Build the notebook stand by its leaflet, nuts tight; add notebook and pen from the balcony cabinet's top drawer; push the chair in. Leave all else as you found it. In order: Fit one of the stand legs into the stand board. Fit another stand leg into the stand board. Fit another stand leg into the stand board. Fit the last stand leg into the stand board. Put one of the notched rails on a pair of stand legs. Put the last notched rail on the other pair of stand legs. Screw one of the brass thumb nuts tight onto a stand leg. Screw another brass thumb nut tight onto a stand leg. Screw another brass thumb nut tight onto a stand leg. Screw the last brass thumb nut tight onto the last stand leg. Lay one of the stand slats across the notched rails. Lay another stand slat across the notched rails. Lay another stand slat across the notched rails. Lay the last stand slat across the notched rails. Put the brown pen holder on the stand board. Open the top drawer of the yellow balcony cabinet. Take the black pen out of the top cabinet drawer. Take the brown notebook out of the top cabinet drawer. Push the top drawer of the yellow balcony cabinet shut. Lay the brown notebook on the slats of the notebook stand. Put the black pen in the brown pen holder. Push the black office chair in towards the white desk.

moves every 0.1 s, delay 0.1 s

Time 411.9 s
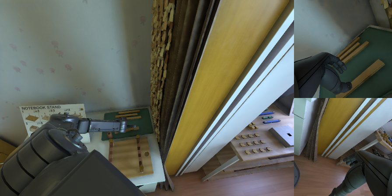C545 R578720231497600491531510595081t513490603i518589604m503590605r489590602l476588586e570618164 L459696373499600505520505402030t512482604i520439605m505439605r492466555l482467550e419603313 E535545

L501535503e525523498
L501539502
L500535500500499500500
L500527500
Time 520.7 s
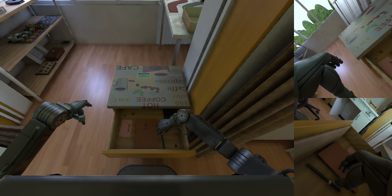C554 R526687316499600499401499489020t513523604i520556605m505555605r492534556l482533550e587620263 L425635321500600500501500400081t513511603i518411604m503411605r490410602l476412585e391607232 E500554

hold
hold
hold
hold
R501513500
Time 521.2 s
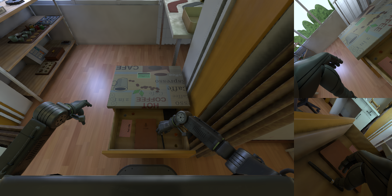C554 R526690316500600500401500489020t513523604i520556605m505555605r492534556l482533550e585621263 L425635321500600500501500400081t513511603i518411604m503411605r490410602l476412585e391607232 E500554

R501526500500501500500
R501535500
R502536500
R501530500
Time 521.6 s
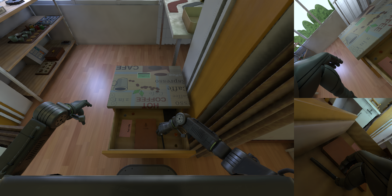C554 R526697316499600500401499490020t513523604i520556605m505555605r492534556l482533550e582622263 L425635321500600500501500400081t513511603i518411604m503411605r490410602l476412585e391607232 E500554

R501522500
R501513500
hold
Rt499500500
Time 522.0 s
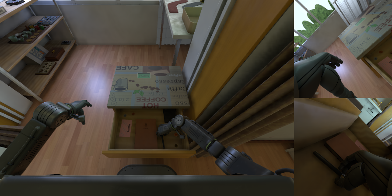C554 R526703317500600500401500490020t514523604i520556605m505555605r492534556l482533550e578623265 L425635321500600500501500400081t513511603i518411604m503411605r490410602l476412585e392607232 E500554

hold
R501506498500500500500t498500500
hold
Rt498501500i500498500m500498500
Rt499504500i500496500m500496500
hold
Ri500496500m500496500
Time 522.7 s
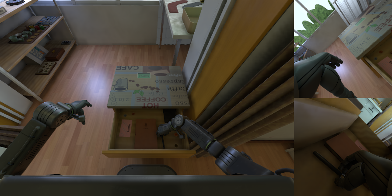C554 R526703317500600500401500490019t514523604i520555605m505553605r492534556l482533550e578623265 L425635321500600500501500400081t513511603i518411604m503411605r490410602l476412585e392607233 E500554

R501506498t499505500i500495500m500496500
Ri500494500m500496500
Rt498506500i499494500m500496501
Rt498507499i499492499m500496500
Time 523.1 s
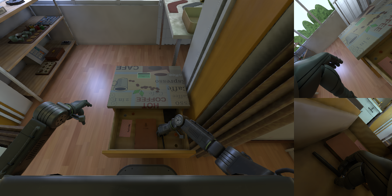C554 R526703317500600500401500490015t514523605i521553606m505549605r492534556l482533550e578623265 L425635321500600500501500400081t513511603i518411604m503411605r490410602l476412585e392607233 E500554

Rt499508499i499491499m500495500
Rt499508499m500495500
Rt500502500i500491499m500499500
Rt500504499i499495498m500498498
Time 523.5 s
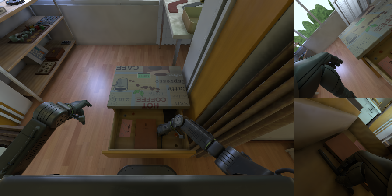C554 R525703317499600500401499490008t513528605i521550607m505545606r492534556l482533550e578624265 L425635321500600500501500400081t513511603i518411604m503411605r490410602l476412585e392607233 E500554

Rt500509497i498493497m500496497r500500498l500500499
Rt500513495i498491496m500493496l500500498
Rt500513496r500500497l501500498
Rm499493497l501500498
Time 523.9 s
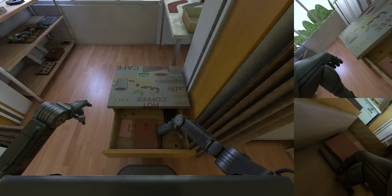C554 R525703317499600500401499490006t514529604i521550606m506546605r492534554l482533549e578624265 L425635321500600500501500400081t513511603i518411604m503411605r490410602l476412585e392607233 E500554

Rt500512496r500500498l501500498
Rr500500498
hold
Rr500500498l500500498
hold
R505505498
R505500498r500501498l500500498
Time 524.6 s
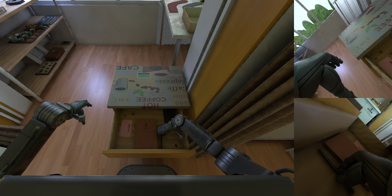C554 R525703317499600500401499490006t514529604i521549606m505546606r492534550l482533545e578624265 L425635321500600500501500400081t513511603i518411604m503411605r490410602l476412585e392607233 E500554

R504494498
R503488498
R500483499
R500486499t502513496i498493498r499501499l500501499
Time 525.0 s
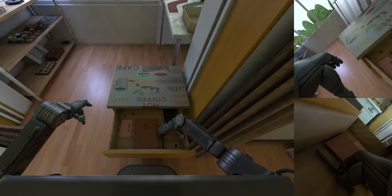C554 R526701316500600500401500490006t513529605i521548606m505546606r492534548l482533544e579623264 L425635321500600500501500400081t513511603i518411604m503411605r490410602l476412585e391607232 E500554

hold
hold
hold
hold
R501499499
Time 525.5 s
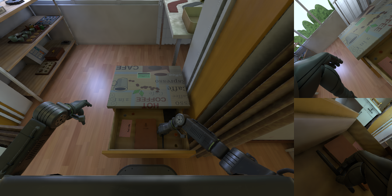C554 R526698316500600500401500490006t513528605i520548606m505545606r491535547l482534543e581623264 L425635321500600500501500400081t513511603i518411604m503411605r490410602l476412585e391607232 E500554

R501497499 L502500499
R501485499 L510506498e500500503
R501470499500502500500 L520512497e499500506
R504454493500510500500 L529518496e498498510
R508445486500520500500 L533521495e503503510
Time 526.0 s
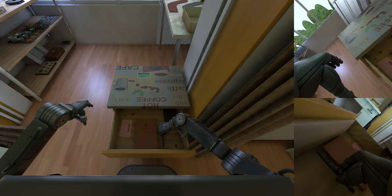C554 R526695316500600500400500490006t513528605i520548606m505545606r491535547l482534543e583622263 L427636321500600500501500400081t513511603i518411604m503411605r490410602l476412585e391607233 E500554

R513442477500531500500 L536522494e511512508
R515442471500539501500e539487443 L538522494
R516443467500543501500e532487436 L542522494
R517446463500545502500e522487430 L547521495500500499500
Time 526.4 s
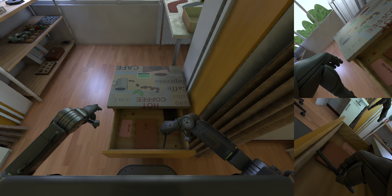C554 R529678311501600500401501517006t513528605i520548606m505545606r491535547l482534543e595618252 L437643320500600500501500400081t513511603i518411604m503411605r490410602l476412585e394610235 E500554

R516455455501546502500e512487419 L553520496500500498500
R515466446503545503500e498485404 L559518497499500497500
R514479436505543504500e482478388 L564515498
R513489430507541505500e463468377 L568513498499501496500
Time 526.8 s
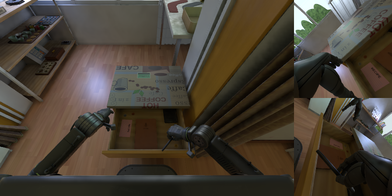C554 R534663298499600501421498561006t513528605i520548606m505545606r491535547l482534543e600615228 L453650319501600500501500400081t513511603i518411604m503411605r490410602l476412585e405619238 E500554

R513498428507538505500e446456376 L571511499499501496500e568529503
R512504431506535503500e432447387 L572511500499501496500e575527498
R510518441503531501500e425454413 L572511500499500496500e574521498
R506534453499527499500e425471443 L570513501499500496500
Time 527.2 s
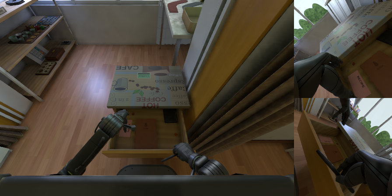C554 R537661278494599509453489587006t513528605i520548606m505545606r491535547l482534543e588604191 L474654319505600498501498400081t513511603i518411604m503411605r490410602l476412585e424629241 E500554

R500552469494522498500e439496475 L564522506499500496500
R495562483491517497500e457516499 L554533512497500496500
R493560492491512497500e476525513 L537545520496500497500
R494550497492509498500e488525517 L521553524495500498500
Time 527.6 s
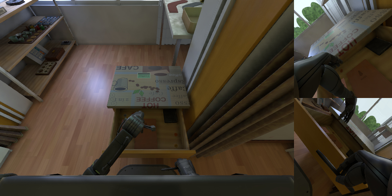C554 R539674266498600507477492597006t513528605i520548606m505545605r491535547l482534543e568599178 L495660320508600496501496400081t513511603i518411604m503411605r490410602l476412585e443632243 E500554

R496532498e495517513 L508551524496500499500
R498516499497503499500e499509507 L501544520497500499500
Re500504503 L498528513
L497515507499500500500
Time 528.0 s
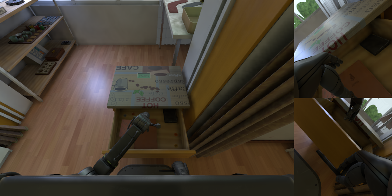C554 R537687265500600501484499599006t513528605i520548606m505545605r491535547l482534543e565605182 L501676327510599491500491400081t513511603i518411604m503411605r490410602l476412585e448632249 E500554

R500500500
hold
hold
hold
hold
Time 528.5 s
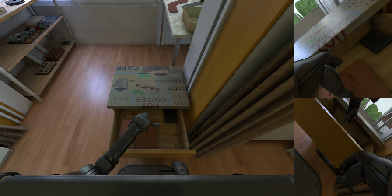C554 R537687265500600500485500599006t513528605i520548606m505545605r491535547l482534543e565605182 L500679329510599490500490400081t513511603i518411604m503411605r490410602l476412585e448631251 E500554

hold
R500500501 L500500500
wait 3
Rt503514495i499494497r500501499l500501500
hold
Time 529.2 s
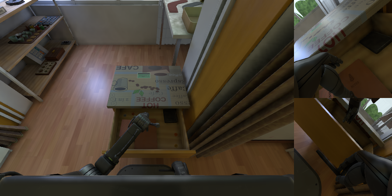C554 R537687265500600500485500599006t513528605i520548606m505545605r491535547l482534543e565605183 L500680329510599490500490400081t513511603i518411604m503411605r490410602l476412585e448631251 E500554

hold
L500510500499500500500e496498505
L500521500498500500500e494497511
L499532501497500500500e496497513
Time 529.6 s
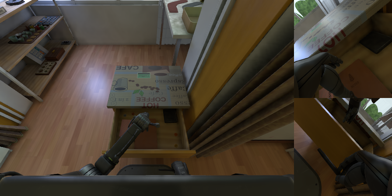C554 R537687265500600500485500599006t514529604i521548606m505545606r491536547l481535543e565605183 L500680329510599490500490400081t513511603i518411604m503411605r490410602l476412585e448631251 E500554

L499536503496500499500e501498513
L499532509e506497515
L499525515
L500518520499500500500
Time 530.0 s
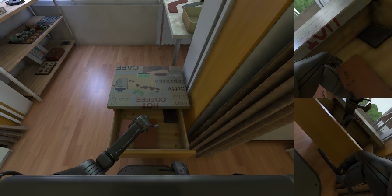C554 R537687265500600500485500599006t514529604i521548606m505545606r491536547l481535543e565606183 L500690330510599486500486401081t513511603i518411604m503411605r490410602l476412585e448630256 E500554

Rt501513495i498493498 L499513522
L500512518
L500513512
L499514506
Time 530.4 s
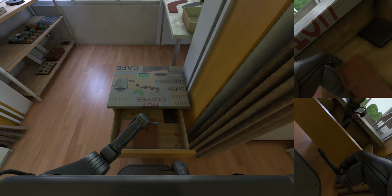C554 R537687265500600500485500599006t514529604i521548606m505545605r491536547l481535543e565606183 L500696336510598485500485401081t513511603i518411604m503411605r490410602l476412585e451629262 E500554

L500514503
L500510501
hold
hold
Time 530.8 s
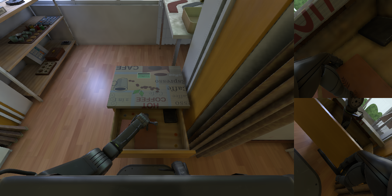C554 R537687265500600500485500599006t514529604i520548606m505545605r491536547l481535543e565606183 L500700338510598485500485401081t513511603i518411604m503411605r490410602l476412585e453628264 E500554

hold
hold
L499500496494500500500t500490501i500505501m500506500r500506500l501504502
L500499492489500500500t500484501i500511501m500511500r500512500l501508504
Rt500514496 L500498489484500500500t500486501i500512501m500512500r500512500l501508504
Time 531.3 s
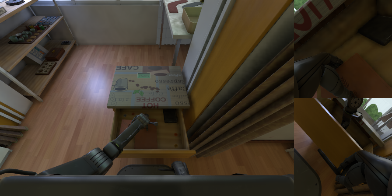C554 R537687265500600500485500599006t514529604i520548606m505545605r491536547l481535543e565606183 L500701337510598485500484401081t513509604i518412605m503412605r490411602l476412586e453628264 E500554

L500497487483500500500t500494500i500503500m500511500r500510500
L500493490t500498500i500496500m500506500l500506503
L500487493t500497500i500501500m500501500
L500482495500500500500t500491500i499507500m500503500r500501500l500505502
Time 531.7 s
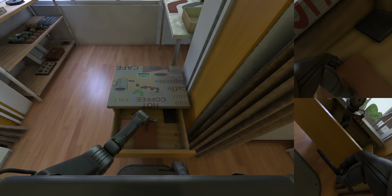C554 R537687265500600500485500599006t513529605i520548606m505545606r491536547l481535543e565606183 L500700334510595469500469405063t513496604i518419605m503421605r490423602l477421590e454627267 E500554

L500477495504500500500t501485499i499511500m500505500r500502500
L500471493509500500500t501483498i500510500m500506500l500501500
L500466490513500500500t500507500i500504500r500504500
L500462485516500500500i500503500m500505500e479509469
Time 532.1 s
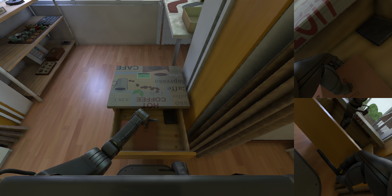C554 R537687265500600500485500599006t513529605i520548606m505545606r491536547l481535543e565606182 L500694332510595471500471404047t513483604i517424605m503422605r490423602l477425592e451628264 E500554

L500460481517500500500i500503500m500506500
L500460478518500499500i500504500
L500462475518500499500m500508500r500503500
L500464472517500499500i500505500m500509500
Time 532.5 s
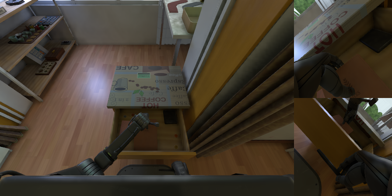C554 R537687265500600500485500599006t513529605i520548606m505545606r491536547l481535543e565606183 L500682329509599489500489401059t513494604i518424605m503422605r490425602l477427592e445631254 E500554

L500466469515499500500l499497499
L500468467511500500500i500505500m500510500
L500470466508500500500m500511500r500503500
L500473465505500500500i500505500m500512499
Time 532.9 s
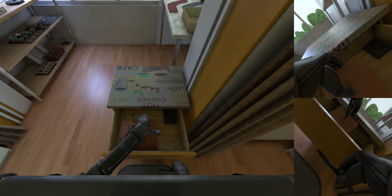C554 R537687265500600500485500599006t513529605i520548606m505545606r491536547l481535543e565606183 L500670321510599507500507400059t513495604i518425605m503422605r490425602l477427592e441632243 E500554

Ri499494498 L501475463503500500500m500513499e492499473
L500478461502499500500m500514499e492498473
L500481459501500500500m500515499
L500484458501500500500i499504501m500516499
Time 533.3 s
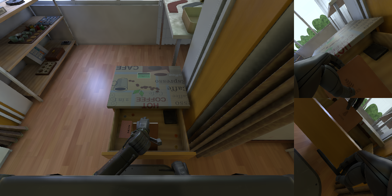C554 R537687265500600500485500599006t513529605i521548606m505545606r491536547l481535543e565606183 L500661311510599513500513401058t513495604i518427605m504422605r490427602l477426592e438631234 E500554

L500487457501500500500m500517499e497493461
L500490456501500500500m500518499e501491454
L500493456i500502500r500499500e501488452
L501497458500500499500m499518499r500498500e502486453
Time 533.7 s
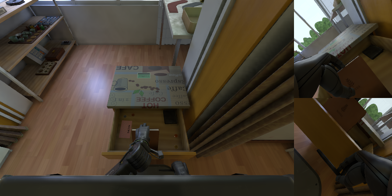C554 R537687265500600500485500599006t513529605i521548606m505545606r491536547l481535543e565606183 L500655299509598517500517402056t513495604i517429606m504423605r490428602l477426592e437630223 E500554

L501500462500500499500i500498499m499518499e503485455
L500503466i500496499l500499500e501485461
L500505470499500500500i501494500e498487470
L500506474499500500500m500507502
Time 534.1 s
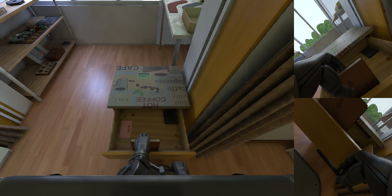C554 R537687266500600500485500599006t513529605i521548606m505545606r491536547l481535543e565606183 L500652288510597520500520402051t513495604i517429605m503434603r490426602l477425592e437625209 E500554

L500504478m500503501
L500505480m500501502
L500506482499500500500i500501500m500501501
L500506483i500502500
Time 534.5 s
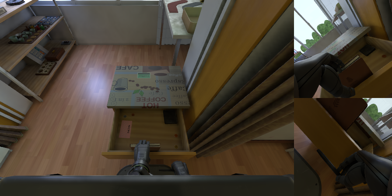C554 R537687265500600500485500599006t513529605i521548606m505545606r491536547l481535543e565606183 L500652280510597521500521402053t513495604i518425605m503434606r490425602l477425592e435622203 E500554

Rt502514495 L501506484m500500499r500503501
Li499504500m500499499
L501504494m500498499
L500503498m500495500r500504500
